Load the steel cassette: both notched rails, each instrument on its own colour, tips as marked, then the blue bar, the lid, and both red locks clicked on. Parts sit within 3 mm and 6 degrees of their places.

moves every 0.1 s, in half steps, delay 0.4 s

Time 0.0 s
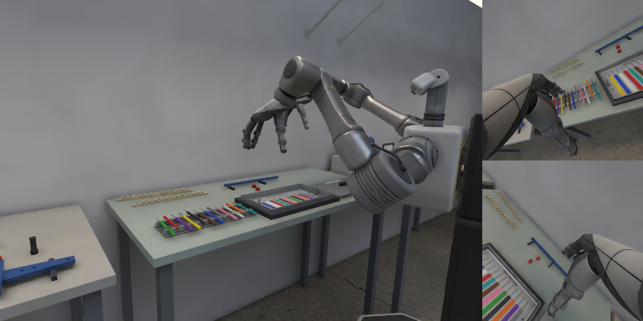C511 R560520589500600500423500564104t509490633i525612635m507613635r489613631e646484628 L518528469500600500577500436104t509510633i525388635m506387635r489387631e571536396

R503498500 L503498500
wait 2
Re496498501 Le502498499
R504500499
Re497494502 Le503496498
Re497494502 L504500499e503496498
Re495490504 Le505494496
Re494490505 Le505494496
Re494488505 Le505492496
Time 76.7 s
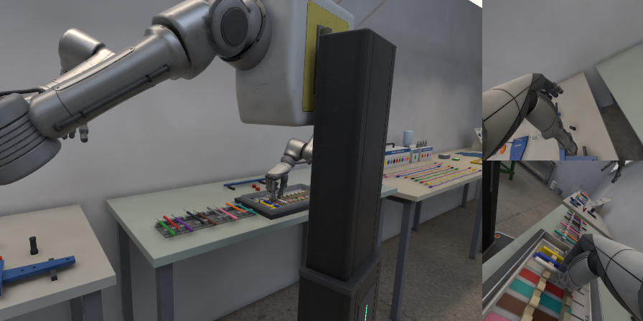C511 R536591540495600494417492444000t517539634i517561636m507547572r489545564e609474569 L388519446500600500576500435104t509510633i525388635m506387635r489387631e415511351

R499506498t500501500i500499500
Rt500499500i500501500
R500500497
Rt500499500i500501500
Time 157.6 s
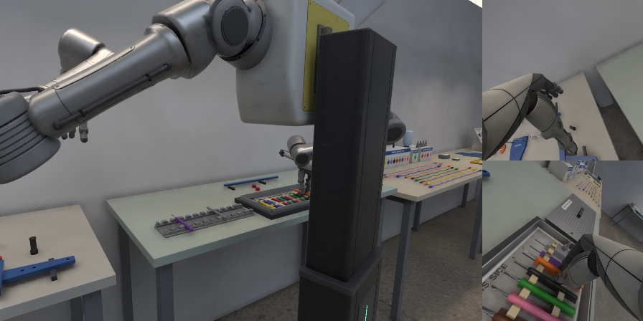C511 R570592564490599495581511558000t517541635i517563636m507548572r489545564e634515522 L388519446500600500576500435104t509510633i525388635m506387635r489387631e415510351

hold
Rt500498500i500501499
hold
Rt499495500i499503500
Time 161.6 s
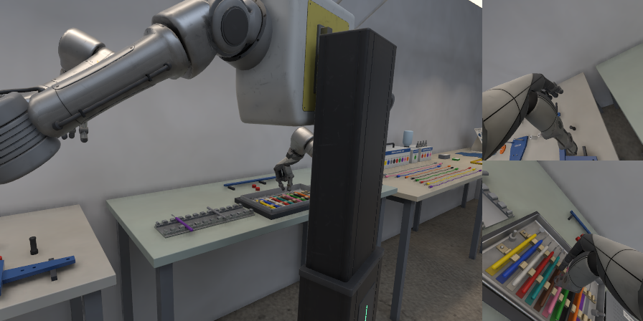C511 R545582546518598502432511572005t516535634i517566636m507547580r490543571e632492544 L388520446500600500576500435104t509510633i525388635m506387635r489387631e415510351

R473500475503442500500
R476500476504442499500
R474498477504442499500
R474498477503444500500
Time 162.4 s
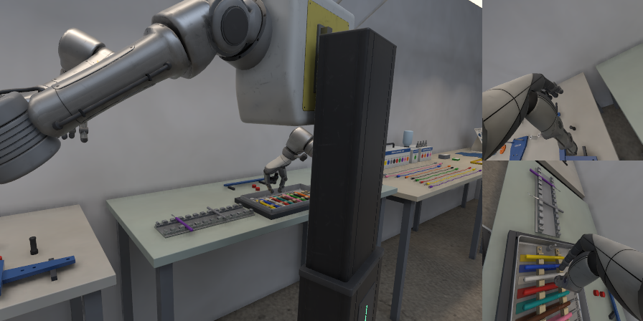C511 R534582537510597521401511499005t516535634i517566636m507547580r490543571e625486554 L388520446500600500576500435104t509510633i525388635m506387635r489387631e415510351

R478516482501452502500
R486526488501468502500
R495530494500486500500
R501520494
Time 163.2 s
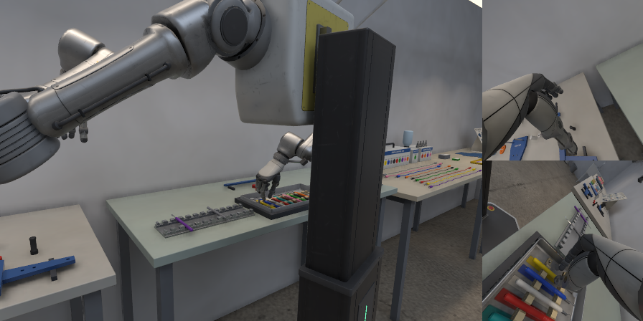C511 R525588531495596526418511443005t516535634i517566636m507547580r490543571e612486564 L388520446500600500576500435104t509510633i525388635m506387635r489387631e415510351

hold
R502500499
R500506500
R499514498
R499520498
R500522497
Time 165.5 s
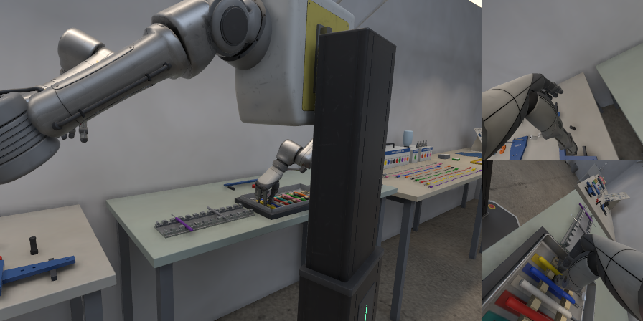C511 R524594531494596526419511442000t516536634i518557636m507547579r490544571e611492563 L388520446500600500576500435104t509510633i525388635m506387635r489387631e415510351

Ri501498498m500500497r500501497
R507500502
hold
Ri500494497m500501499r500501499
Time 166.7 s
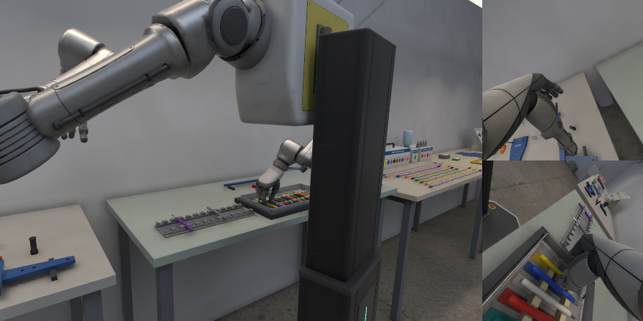C511 R525593531495596526419511443000t516538634i517560635m507548572r489545563e611491563 L388520446500600500576500435104t509510633i525388635m506387635r489387631e415510351

R423488444507500489500
R421500442507500489500
R436518451507500492500
R457534465503500495500
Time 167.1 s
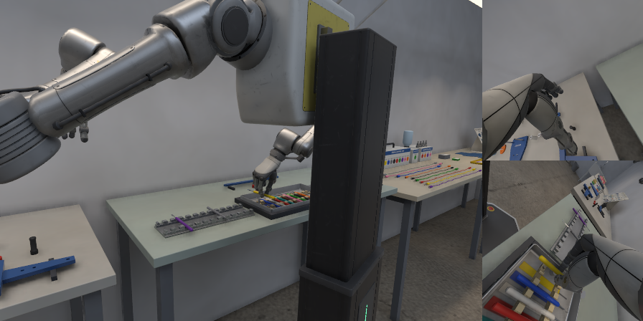C511 R520583528497596528419514443000t516537634i518559635m507548572r489545563e608486567 L388519446500600500576500435104t509510633i525388635m506387635r489387631e415510351

R480538480
R495532494
R502520499
hold
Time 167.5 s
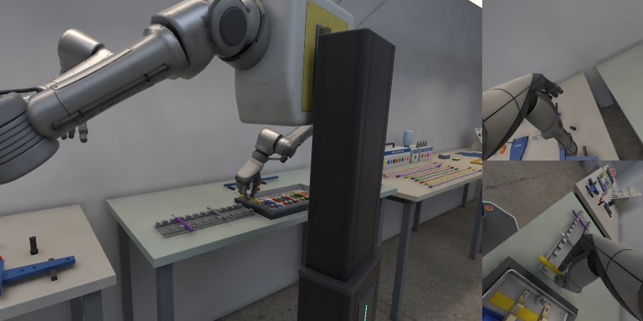C511 R506585517503595532420522444000t516537634i517559635m507548572r489545563e589502569 L387520446500600500576500435104t509510633i525388635m506387635r489387631e415510351

hold
hold
R500504497504502502500e496506498
R500508497508504504500
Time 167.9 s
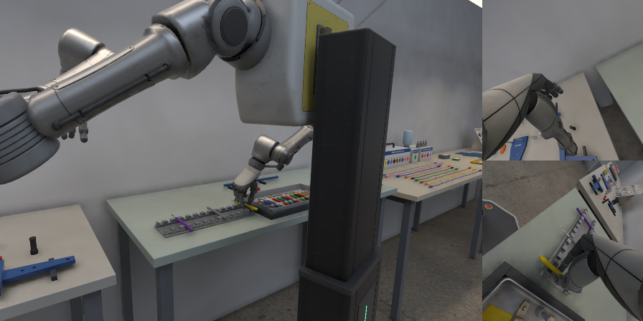C511 R504591516504595532420522444000t516537634i518559635m507548572r489545563e585508566 L388519446500600500576500435104t509510633i525388635m506387635r489387631e415510351

R502512496507504505500
R502512499t500504499i501496499
Rt500501500i500499500
Rt500499500i500501500
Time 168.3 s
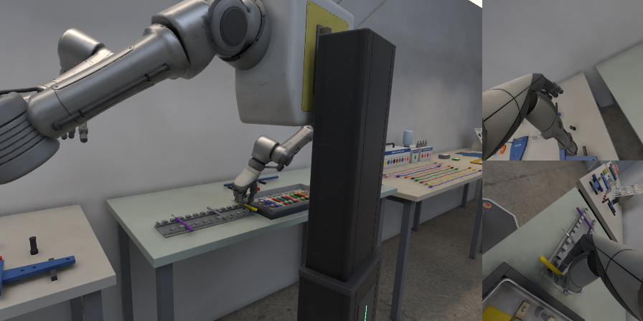C511 R504591516503594534420523445000t516537634i518559635m507548572r489545563e585509566 L388520446500600500576500435104t509510633i525388635m506387635r489387631e415510351

R502500499
Ri500501500
Rt500500499i500502500
hold
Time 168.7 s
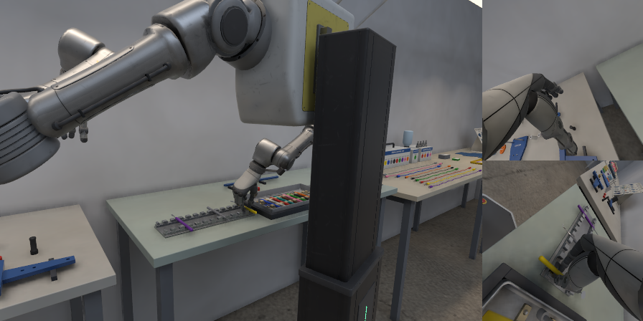C511 R504593516502593536419522446001t516536634i518560635m507548572r489545563e586511564 L388519446500600500576500435104t509510633i525388635m506387635r489387631e415510351

hold
hold
Ri499502500
hold
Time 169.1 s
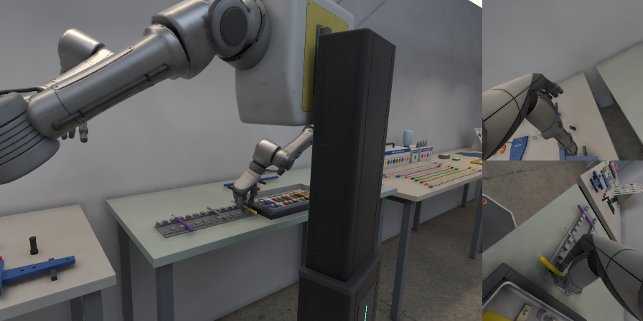C511 R504593516502593536419522446003t516535634i518560635m507548572r489545563e586511564 L388520446500600500576500435104t509510633i525388635m506387635r489387631e415510351

Rt500500501
hold
hold
hold
Ri499501501
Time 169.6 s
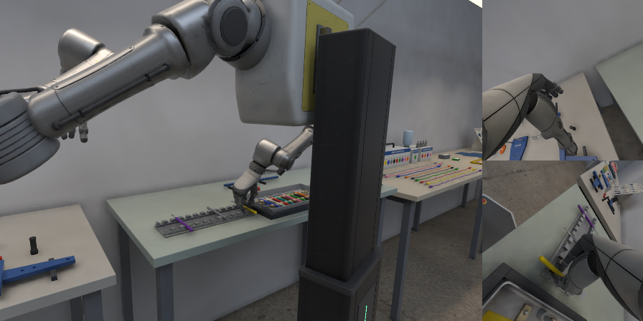C511 R504593516502593535419522446004t516535633i517561635m507548572r489545563e586511564 L388520446500600500576500435104t509510633i525388635m506387635r489387631e415510351

Rt500499500i499502501
Ri499502501
hold
hold
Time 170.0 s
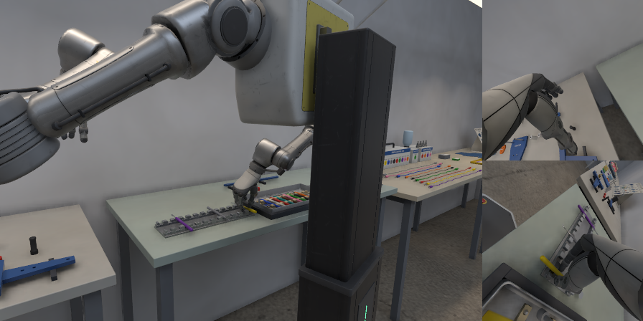C511 R504593516502593535419522446004t516535634i517562635m507548572r489545563e586512564 L388520446500600500576500435104t509510633i525388635m506387635r489387631e415510351

Rt500501499i500501499
hold
Rt500501500
hold
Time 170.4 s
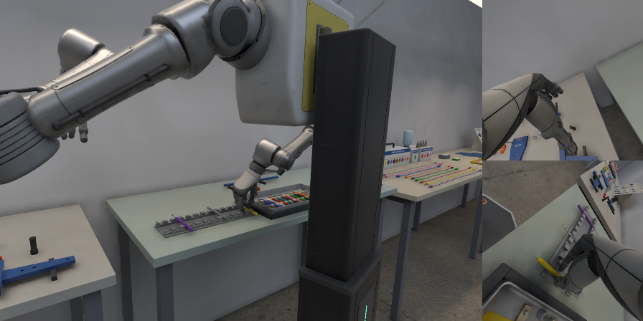C511 R504593516502593535419522446006t516534634i517564636m507548572r489545563e586512564 L388520446500600500576500435104t509510633i525388635m506387635r489387631e415510351

Ri499500500
hold
Ri500499500
hold
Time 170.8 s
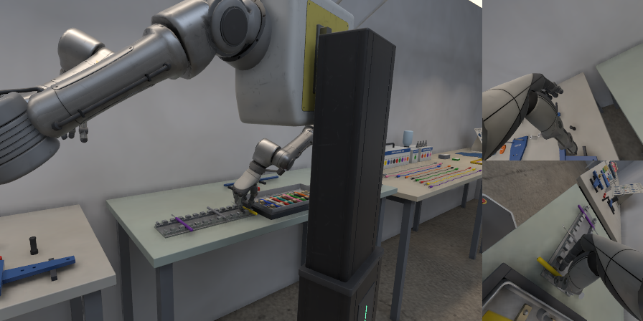C511 R504593516502593535419522446005t516535634i517564635m507548572r489545563e586512564 L388520446500600500576500435104t509510633i525388635m506387635r489387631e415510351

hold
R503500500494500502500
R502500503487500506500i500499500
R505500506479500509500
R505500509473500511500
R505500509469500512500
R503500508466500512500i500503500m500500502r500499503
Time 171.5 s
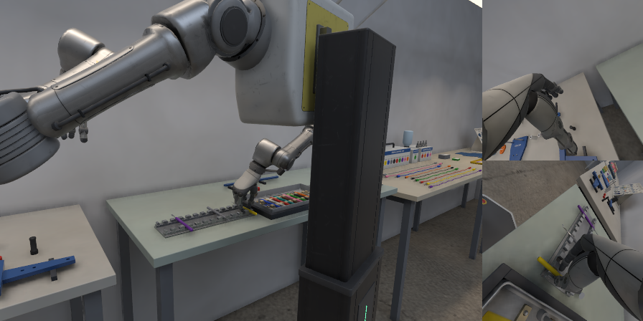C511 R503593516502594534418521446005t516535634i517564635m507548572r489545563e586511564 L388520446500600500576500435104t509510633i525388635m506387635r489387631e415510351

R502502509467498510500m500499504r500499504
R503502510470496511500
R503500508475496510500t500499500m500499503r500499503
R504500505481498508500m500500502
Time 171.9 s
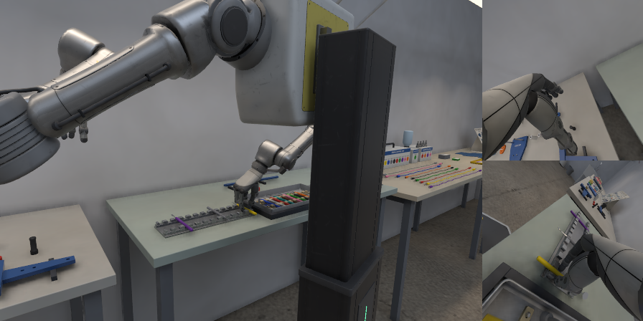C511 R504594516495598517418506444004t516535634i517563635m507548571r489545563e592505566 L388520446500600500576500435104t509510633i525388635m506387635r489387631e415510351

R501500502488500504500i499501500m500500502r500499503
Rm500500502
Rm500500502
Rt500501500m499501503r500500501
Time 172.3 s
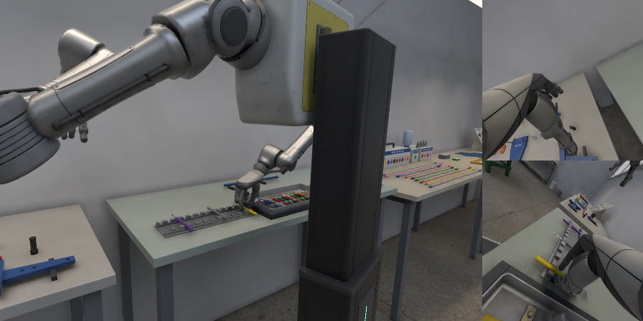C511 R504594517488599496419488443006t516535634i517566635m507547576r490544568e594500568 L388520446500600500576500435104t509510633i525388635m506387635r489387631e415510351

Rt501504500i501496500
hold
Rt500504500i500496500
Rt500499500i500496500
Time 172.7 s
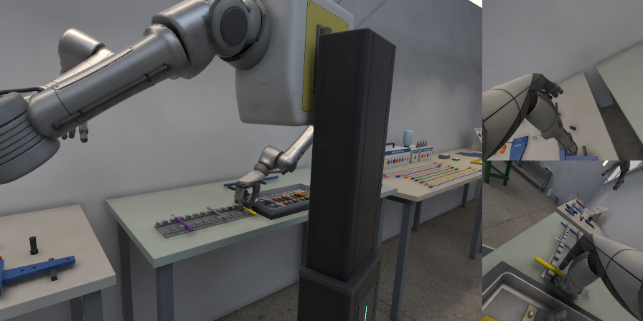C511 R504594518487599490419483443007t516534634i517567635m507546578r490543571e594499568 L388520446500600500576500435104t509510633i525388635m506387635r489387631e415510351

Ri500496500
Ri501496500
Ri501496500
Rt500503499i500498499
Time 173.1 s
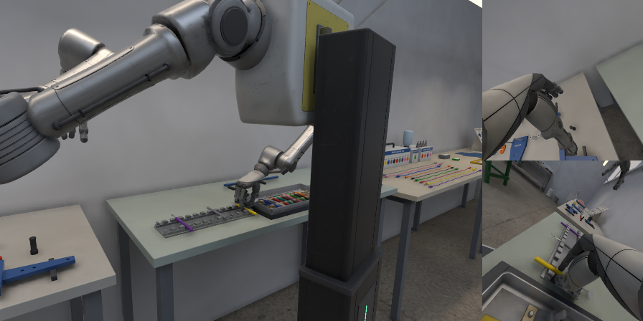C511 R504594518487599490419483443002t516537634i517563635m506547580r490543571e594499568 L388520446500600500576500435104t509510633i525388635m506387635r489387631e415510351

Rt500506499i500495498m500500497r500501498
Rr500500497
Rt501506499m500500497r500500497
Rm501500497r500500497
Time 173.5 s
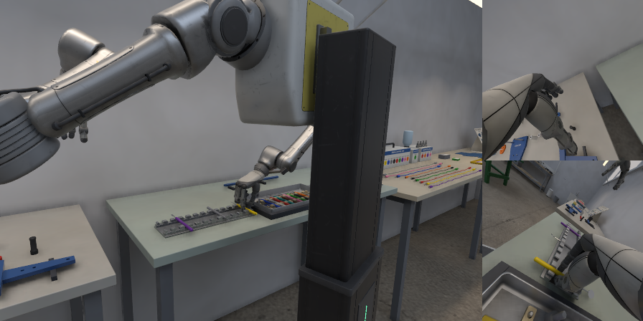C511 R503594518487599490419483443002t516535634i518560636m506547580r490543571e594499568 L388520446500600500576500435104t509510633i525388635m506387635r489387631e415510351

Rt500506499m501500497r500500497
Rt500505499m500500497r500500497
Rt500505498m500500497r500501498
R502496499503500498500
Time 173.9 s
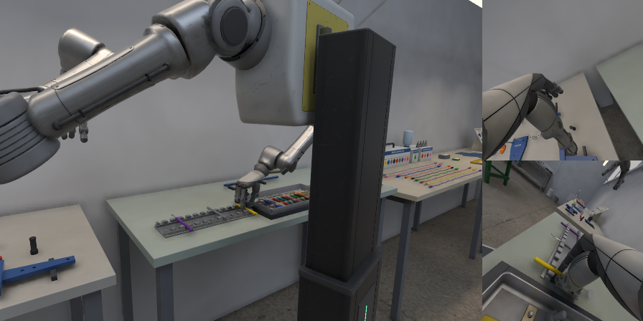C511 R504594518487599490419483443000t516537634i518559635m506548577r490543568e594499568 L388520446500600500576500435104t509510633i525388635m506387635r489387631e415510351

R500494497505500493500
R496494495509500485500
R495498494515500478500
R495498494519500472500
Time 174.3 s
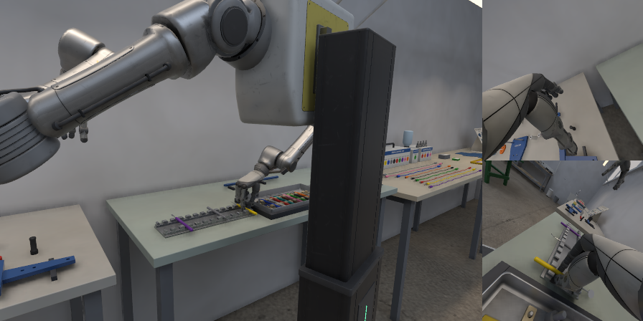C511 R504594518487599490419484443000t516537634i518559635m507548573r490544565e594499568 L388520446500600500576500435104t509510633i525388635m506387635r489387631e415510351

R495498494521498471500
R496498495521498471500t500505499m500500499r500501499
R495498494521500471500
R495498494521500471500t500505499e414498514
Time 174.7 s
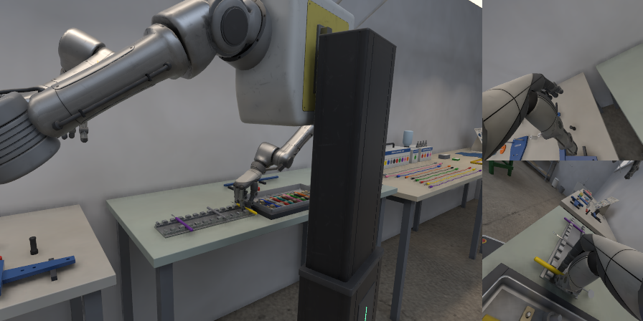C511 R503594517498600499418498443001t516537634i518559635m507548573r490544564e589498571 L388519446500600500576500435104t509510633i525388635m506387635r489387631e415510351

R496500495519500472500t500506499e412498511
R498500497514500479500t500506499
R499502496509500485500t500504499i501496499
Rt500501500i500499500
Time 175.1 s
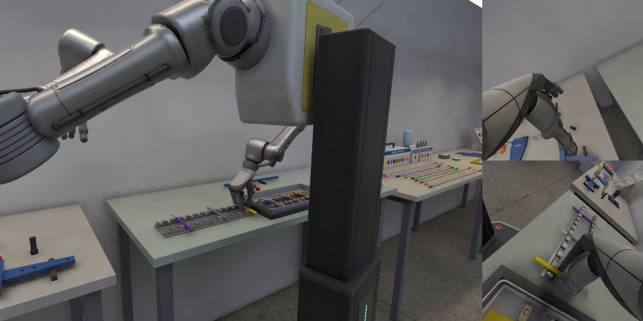C511 R503594517518597513420523444001t516537634i518559635m507548572r490545564e574497574 L388520446500600500576500435104t509510633i525388635m506387635r489387631e415510351

Rt500499500i500501500
hold
Rt500499500
Ri500501500
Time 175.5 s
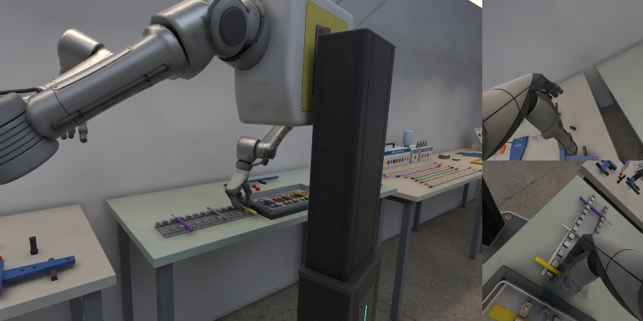C511 R503594517531592522425538447001t516537634i518559635m507548572r490545564e561498576 L387520446500600500576500435104t509510633i525388635m506387635r489387631e415510351

Rt500499500i500502500
hold
Ri499502500m500500501r500500501
Ri499503500m500500502r500499504
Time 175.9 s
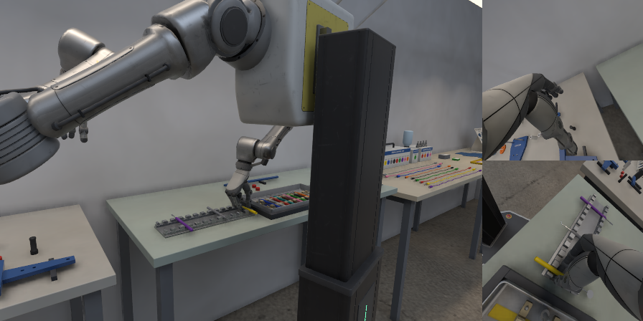C511 R503594517531592522425538447003t516535635i517561635m507548572r490545564e560498575 L388520446500600500576500435104t509510633i525388635m506387635r489387631e415510351

Rt500501500m500500502r500499505
Rm500500502r500499504
Ri500502501m500500502
Rm500500502
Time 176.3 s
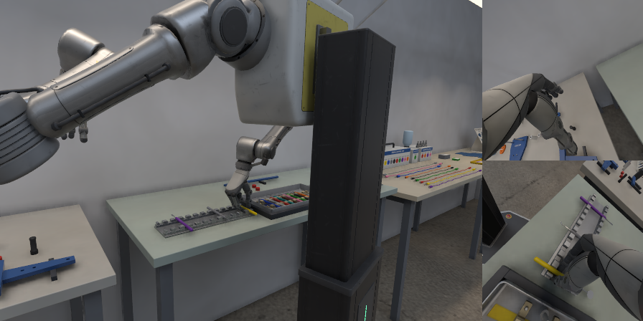C511 R503594517531592522425538447005t516534635i517562635m507548572r490545564e560498575 L388520446500600500576500435104t509510633i525388635m506387635r489387631e415510351

Ri499503501m500500502
Ri499503500m500500502
hold
Ri499503500m500499501
Ri499503501
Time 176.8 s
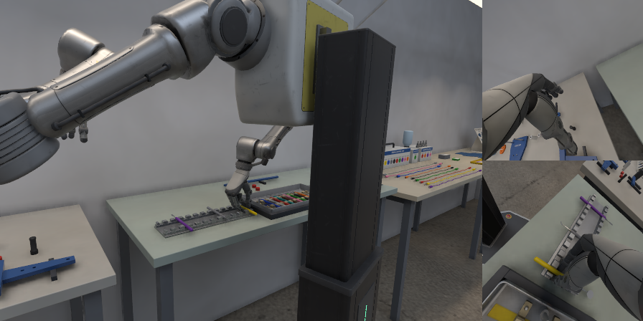C511 R503594517531592522425538447004t516535635i517563635m507548576r490544569e560498576 L388520446500600500576500435104t509510633i525388635m506387635r489387631e415510351

hold
Ri499504501
R503500500501500502500
R504500499502498509500
R507500499499496518500
R510500497498496527500
R514500499499496534500
R516500498500496538500
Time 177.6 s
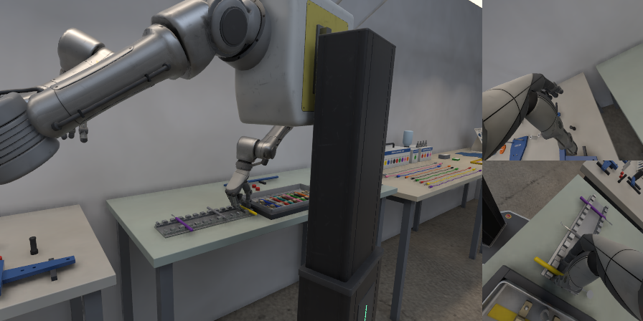C511 R503594517530593522424538447004t516535635i517565635m507547578r490544569e561498575 L388520446500600500576500435104t509510633i525388635m506387635r489387631e415510351

R516502498501496540500
R515502496500496536500i500499500m499500501r500500501
R512500499500496526500i500498500m499500502r500499502
R507500499501498514500
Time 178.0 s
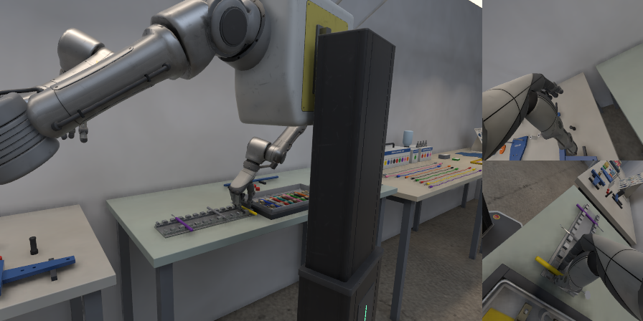C511 R504594517511597522420522444006t516535635i516567636m507547578r490544569e573500573 L388520446500600500576500435104t509510633i525388635m506387635r489387631e415510351

Ri501496499m500500501
hold
Rt501503500i501494499m500500501
Rt501506500i501494500
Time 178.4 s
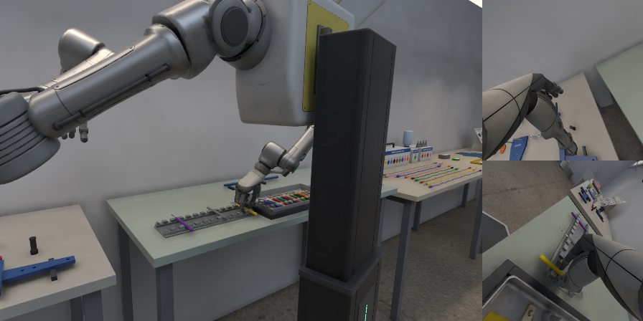C511 R505594516490597522419505442006t516535635i516568636m507547579r490543570e591504567 L388519446500600500576500435104t509510633i525388635m506387635r489387631e415510351

Ri501494500
Rt501506500i501493500
Rt500502499i501492499
Rt501506498i501493497m500500499
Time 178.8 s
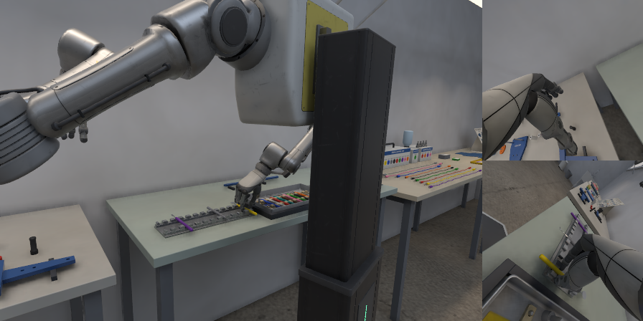C511 R505594516489597522419504442003t516536635i517565636m507547580r490543571e593505566 L388520446500600500576500435104t509510633i525388635m506387635r489387631e415510351

Rt501508497i502492496m500500497r500501497
Ri501493497m500500496r500500497
Rt501507498r500500497
Rt501507498m500500497r500500497
